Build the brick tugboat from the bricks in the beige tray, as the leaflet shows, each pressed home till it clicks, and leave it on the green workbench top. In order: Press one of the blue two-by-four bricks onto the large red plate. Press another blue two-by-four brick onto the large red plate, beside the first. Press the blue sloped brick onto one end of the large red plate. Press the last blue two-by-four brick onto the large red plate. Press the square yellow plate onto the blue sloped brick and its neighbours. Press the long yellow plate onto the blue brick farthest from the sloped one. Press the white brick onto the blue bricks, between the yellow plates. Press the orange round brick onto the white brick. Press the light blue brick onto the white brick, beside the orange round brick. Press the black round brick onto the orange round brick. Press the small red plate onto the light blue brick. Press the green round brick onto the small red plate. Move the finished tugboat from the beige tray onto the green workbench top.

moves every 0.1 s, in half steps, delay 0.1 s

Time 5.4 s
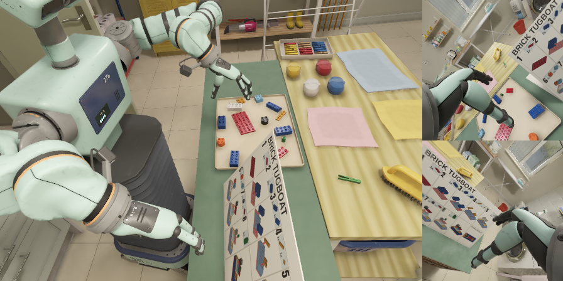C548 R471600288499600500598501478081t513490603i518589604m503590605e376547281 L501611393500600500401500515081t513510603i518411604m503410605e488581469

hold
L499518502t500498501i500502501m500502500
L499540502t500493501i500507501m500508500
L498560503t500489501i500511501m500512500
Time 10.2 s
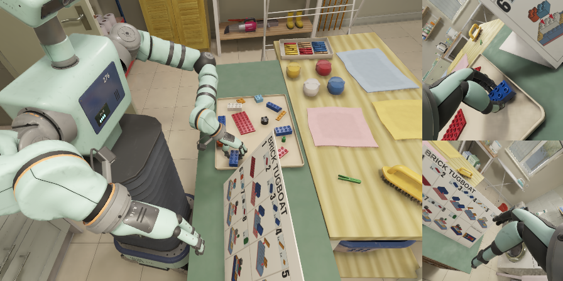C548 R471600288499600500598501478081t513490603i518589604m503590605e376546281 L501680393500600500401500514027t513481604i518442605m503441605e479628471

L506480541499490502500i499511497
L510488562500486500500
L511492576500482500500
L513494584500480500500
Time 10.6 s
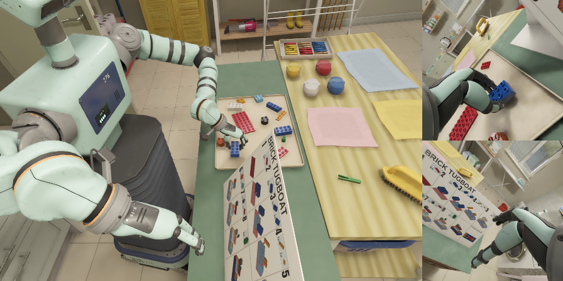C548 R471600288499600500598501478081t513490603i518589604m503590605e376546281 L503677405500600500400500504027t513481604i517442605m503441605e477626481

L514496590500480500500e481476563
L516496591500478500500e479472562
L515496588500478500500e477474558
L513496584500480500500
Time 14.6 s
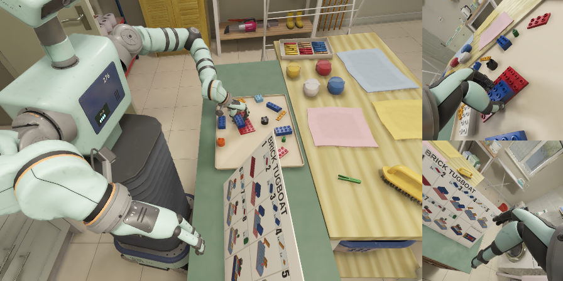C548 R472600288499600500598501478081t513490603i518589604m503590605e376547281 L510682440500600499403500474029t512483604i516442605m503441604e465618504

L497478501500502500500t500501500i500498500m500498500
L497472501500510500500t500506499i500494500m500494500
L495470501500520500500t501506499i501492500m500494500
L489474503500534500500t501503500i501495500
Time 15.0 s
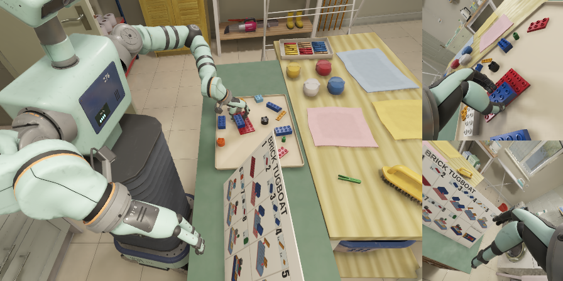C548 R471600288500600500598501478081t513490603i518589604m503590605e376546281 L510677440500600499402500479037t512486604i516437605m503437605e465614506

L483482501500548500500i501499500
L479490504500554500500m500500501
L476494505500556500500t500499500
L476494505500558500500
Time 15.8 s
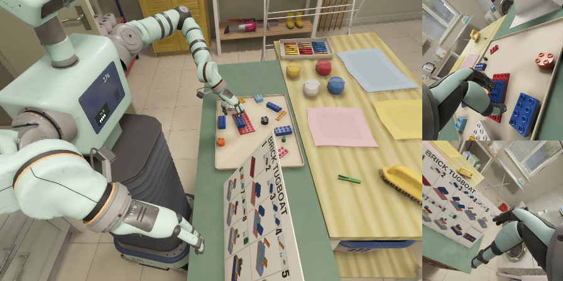C548 R471600288499600500598501478081t513490603i518589604m503590605e376546281 L501674442500600500417500556040t512488604i517435605m503434605e456598518

L476494502499558502500
L476496502500558500500
L476496505500558500500
L476494505500556500500
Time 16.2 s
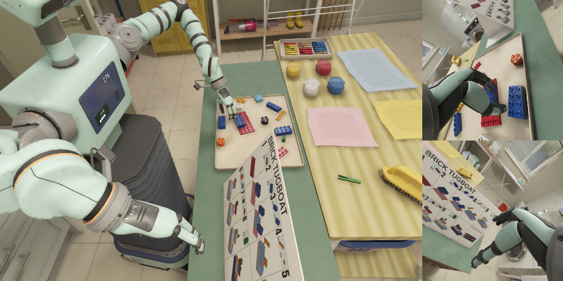C548 R471600288499600500598501478081t513490603i518589604m503590605e376546281 L496673442500600500450500586040t512488604i517435605m503434605e456590518

L477496503500556500500
L480502502500554500500
L484506500500548500500
L489508498500536500500
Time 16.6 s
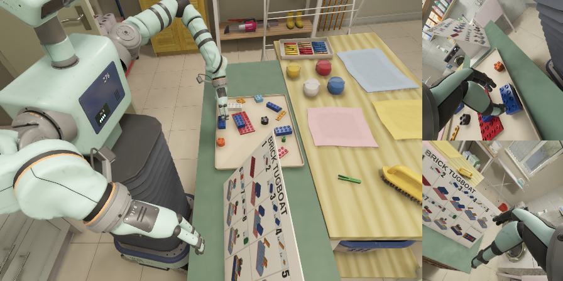C548 R471600288499600500598501478081t513490603i518589604m503590605e376546281 L492674443500600500488500599040t512488604i517435605m503434605e458590516

L496510500500524500500
L497508501500514500500
L497502501e509498493
L497500501e504496498
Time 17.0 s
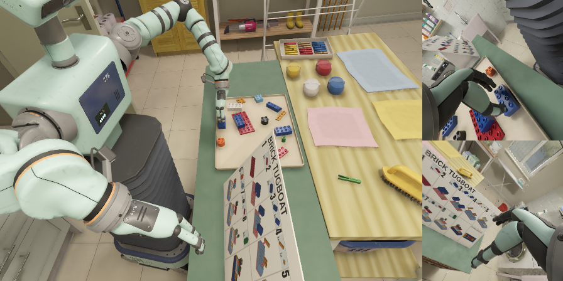C548 R471600288499600500598501478081t513490603i518589604m503590605e376546281 L491676443500600500504500600040t512488604i517435605m503434605e459592515

hold
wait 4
L498498499
hold
L498498499
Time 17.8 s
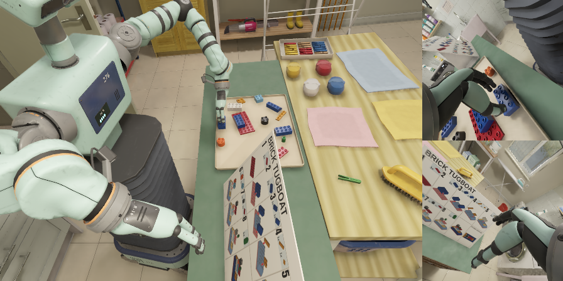C548 R471600288499600500598501478081t513490603i518589604m503590605e376546281 L491676443500600500504500600040t512488604i517435605m503434605e459592515

hold
hold
L498514499t500502500i500497500m500497499
L498530499t500508500i500491500m500491499
L499526502t500513500i500486500m500486500
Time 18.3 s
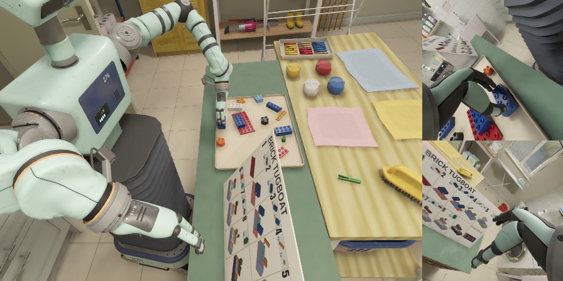C548 R471600288500600500598501478081t513490603i518589604m503590605e376546281 L491679442500600499504501600045t512490604i517431605m503434603e460594515

L498522503t500514500i500486500m500484501
L498520503m500481502
Lm500479503
L499518502m500478504
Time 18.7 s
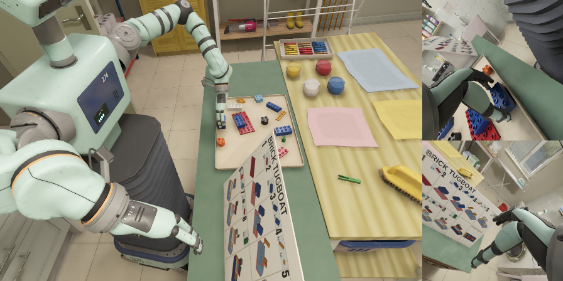C548 R471600288500600500598501478081t513490603i518589604m503590605e376546281 L491681442501600498504502600073t512503604i517417605m503418603e460595515

Lm501487502
Lm500502501
L496494502m500508501
L498496503502500501500
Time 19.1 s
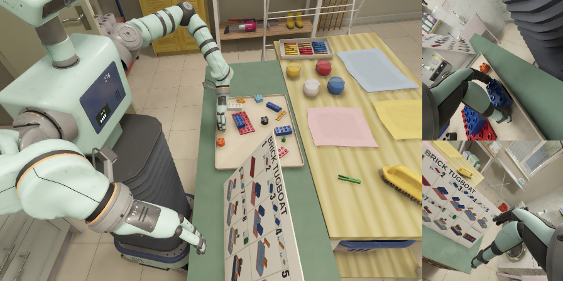C548 R472600288499600500598501478081t513490603i518589604m503590605e376546281 L491683443500600500504500600076t512504604i517417605m504413605e461596514

hold
Lm500502500
hold
hold
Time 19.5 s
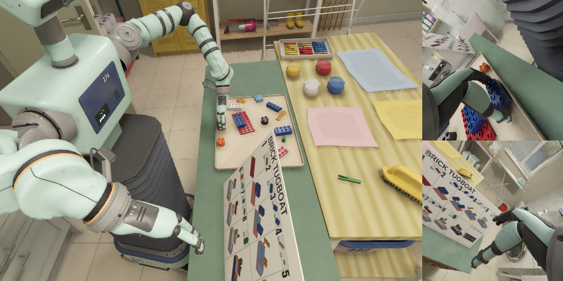C548 R472600288499600500598501478081t513490603i518589604m503590605e376546281 L491683443499600500504500600074t512504604i517417605m504417605e461596514

hold
Lt500494500i500505500m500504500
Li500506500m500505500
Lt500494500i500506500m500505500
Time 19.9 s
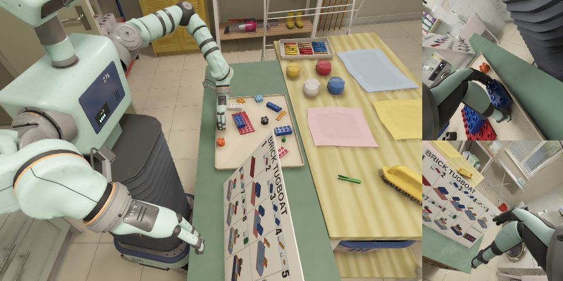C548 R471600288499600500598501478081t513490603i518589604m503590605e376546281 L491683443499600500504500600066t513500604i517421605m504420605e461596514

Lt500494500i500506500m500505500
Lt500494500i500506500m500505500
Lt500499500i500501500m500505500
Lt500493501i500504501m500501500
Lt501486500i500508501m500502500
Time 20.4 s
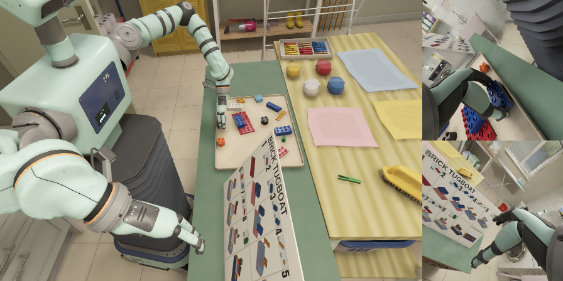C548 R471600288499600500598501478081t513490603i518589604m503590605e376546281 L491683443499600500504500600061t513498604i517424605m504425605e461596514

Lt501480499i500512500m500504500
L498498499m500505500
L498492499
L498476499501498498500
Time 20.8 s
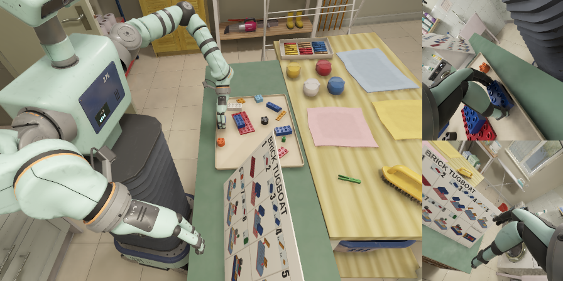C548 R471600288499600500598501478081t513490603i518589604m503590605e376546281 L491682443499600500504500600059t513496604i518425605m504424605e461596514

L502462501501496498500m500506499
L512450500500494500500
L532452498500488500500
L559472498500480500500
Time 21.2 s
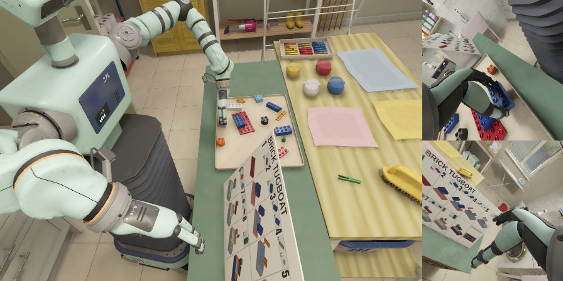C548 R471600288500600500598501478081t513490603i518589604m503590605e376546281 L495673443500600501498499600047t513488604i517430605m504427605e460591515

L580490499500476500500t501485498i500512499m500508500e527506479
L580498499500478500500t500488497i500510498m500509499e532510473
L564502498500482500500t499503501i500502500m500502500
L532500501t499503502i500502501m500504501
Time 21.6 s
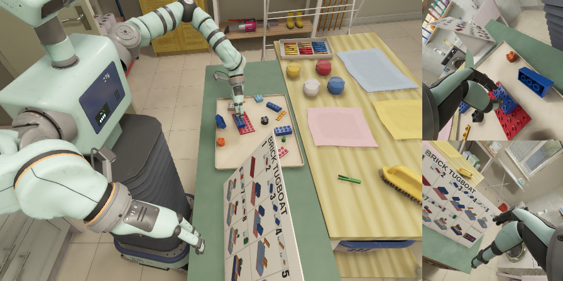C548 R472600288499600500598501478081t513490603i518589604m503590605e376547281 L511673442499600501482499598022t513474602i517442604m504436604e465593510

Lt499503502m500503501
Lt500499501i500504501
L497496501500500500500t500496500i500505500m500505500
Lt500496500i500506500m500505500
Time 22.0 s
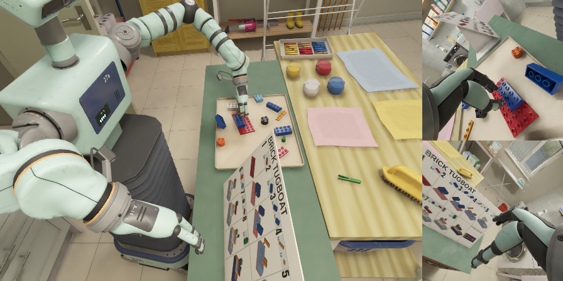C548 R471600288500600500598501478081t513490603i518589604m503590605e376546281 L512672442499600501481499598022t513476604i517445606m504439605e466593510

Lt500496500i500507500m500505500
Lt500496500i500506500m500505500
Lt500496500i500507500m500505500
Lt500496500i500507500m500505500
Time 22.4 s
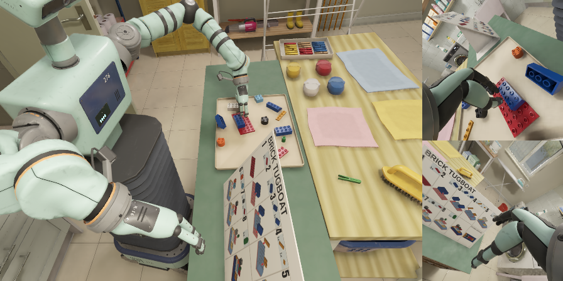C548 R472600288499600500598501478081t513490603i518589604m503590605e376547281 L512672442499600501481499598010t513471604i517452606m504445605e466593510

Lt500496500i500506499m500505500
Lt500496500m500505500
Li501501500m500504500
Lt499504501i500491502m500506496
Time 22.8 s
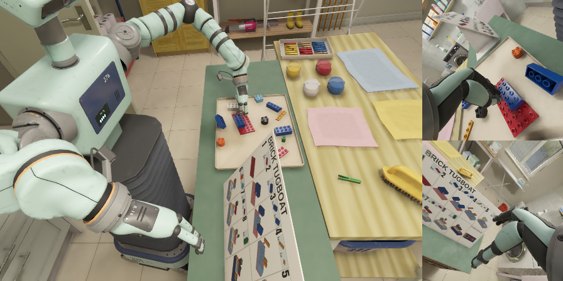C548 R471600288499600500598501478081t513490603i518589604m503590605e376547281 L512672442499600501481499598001t513468605i518457606m504451605e466593510

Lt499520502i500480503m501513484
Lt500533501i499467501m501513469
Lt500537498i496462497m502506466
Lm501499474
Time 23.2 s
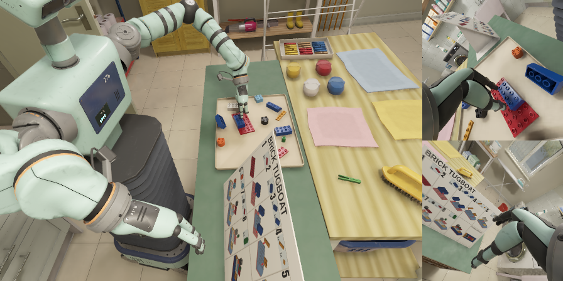C548 R471600288499600500598501478081t513490603i518589604m503590605e376547281 L512672442499600501482499598037t512496606i517427608m505466575e466593510

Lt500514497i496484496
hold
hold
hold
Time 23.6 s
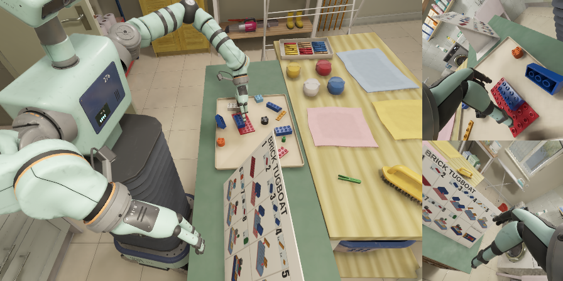C548 R471600288499600500598501478081t513490603i518589604m503590605e376547281 L512672442499600501481499598059t512510603i513413604m506463562e466593510

L479500499503498483500t501496501i500505501
L462502501508498467500t500496501
L453498500507498465500t500494501i500505500
L454498496506500466500t500495501e469504526
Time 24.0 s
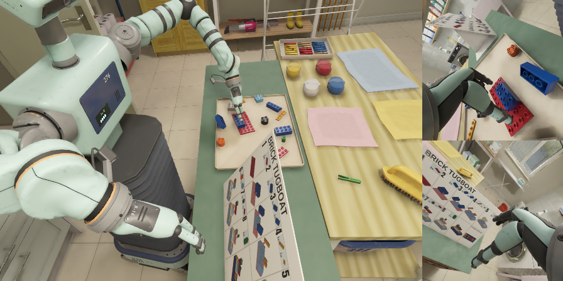C548 R471600288499600500598501478081t513490603i518589604m503590605e376546281 L507673443518598505480499598051t513506604i513421607m506463562e462588513

L456500495506500466500t500499500i500494499e460536532
L454504499507498460500t500499500i500497499e449560535
L446506501511498451500t500494501i500501500m500500499
L446500501510498448500t500501500i500495499m499500500
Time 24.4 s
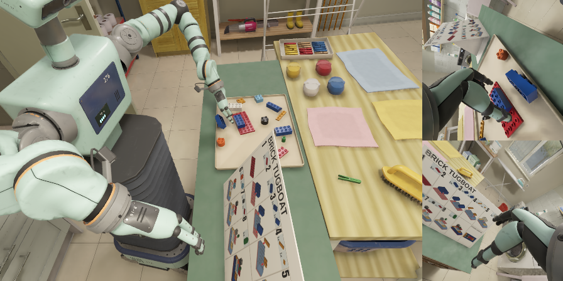C548 R472600288499600500598501478081t513490603i518589604m503590605e376547281 L497674442546588512479498598047t513502605i513422607m506463562e451599520

L447500499509498450500t500501500i500496499
L455500497508496458500t500495500i500501500m500500499
L466500498507496469500t500487501i500510502m500500497
L481502500504500481500t500484501i500512502
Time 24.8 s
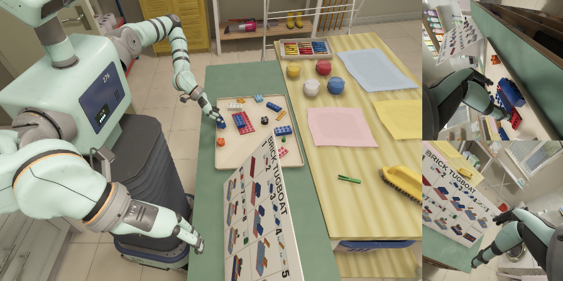C548 R471600288500600500598501478081t513490603i518589604m503590605e376547281 L488674442570569518476499597040t513497606i513425608m505463561e442612523

L493504500t500506499i500493498m500500502
Lt500506499i500491498m500500503
Lt500500499i500497500m501500500
L497500501t500488500i500508501m500500497
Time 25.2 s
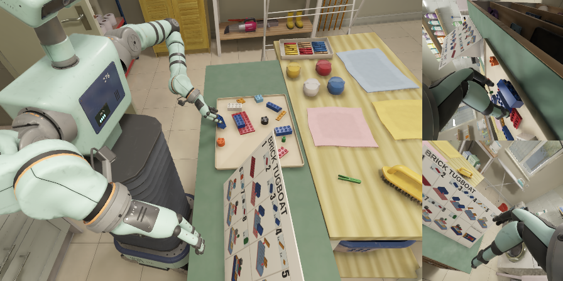C548 R471600288499600500598501478081t513490603i518589604m503590605e376547281 L487674442572567518477499597040t513496605i513425607m505463562e441614523

Lt500488500
Lm500500497
L500498500i500503500m500500497
hold
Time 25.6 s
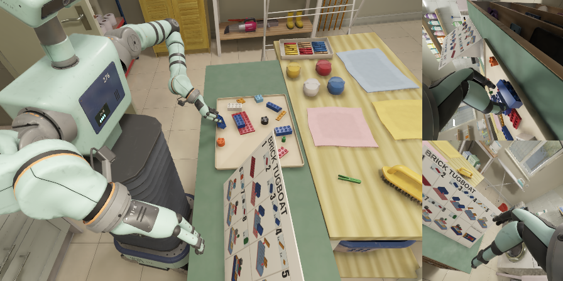C548 R471600288499600500598501478081t513490603i518589604m503590605e376547281 L487675442572567518477499597024t513485605i513433608m505463557e441614523

Lm500500497
hold
L502504501m500500498
L503514502500498500500m500499498
L505520503
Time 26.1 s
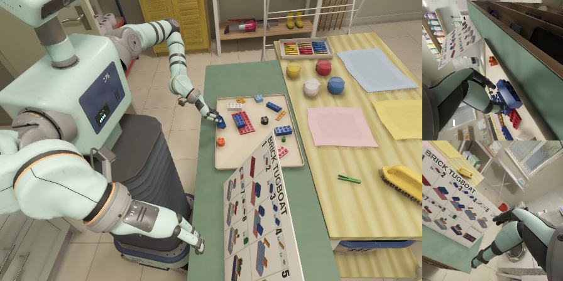C548 R471600288499600500598501478081t513490603i518589604m503590605e376547281 L488676442572567518477499597023t513484605i513434608m505463554e441615523

L506522501t501500500
L506522501
L505526503t503500500
L502522504
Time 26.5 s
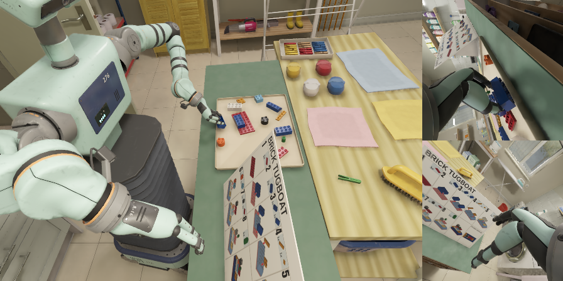C548 R471600288500600500598501478081t513490603i518589604m503590605e376546281 L490680442573566518476500597023t508484605i511435608m505462553e440618522

hold
L501518503
hold
hold
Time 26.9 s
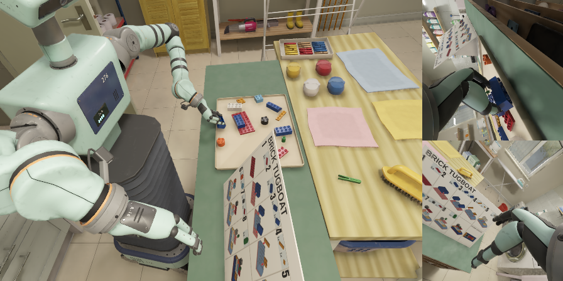C548 R471600288500600500598500478081t513490603i518589604m503590605e376547281 L490680442573566518476500597022t506484604i511435608m505462553e440618522

L501508503
L499496502
L496482500
L491470499
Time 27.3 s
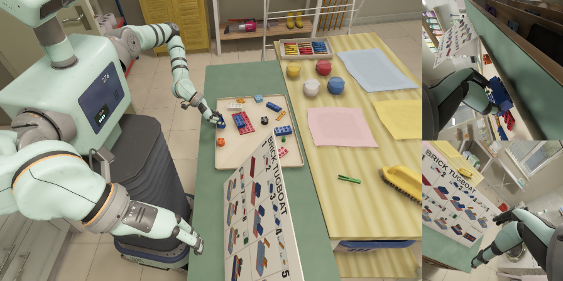C548 R471601288499600500598501478081t513490603i518589604m503590605e376547281 L490679442572567518476499597023t509484605i512434608m505462553e441617522

L487468499
L488472497
L492482498
L497492501
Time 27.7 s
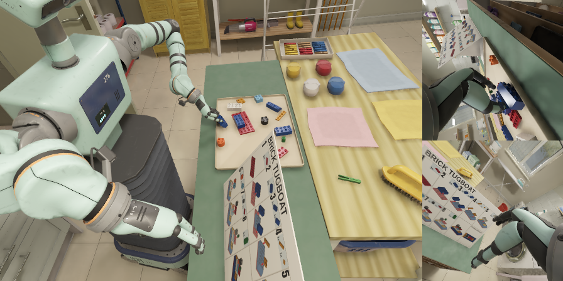C548 R471600288500600500598500478081t513490603i518589604m503590605e376547281 L488673442572567518476499597023t513484605i513434608m505462553e441614523

hold
hold
hold
hold
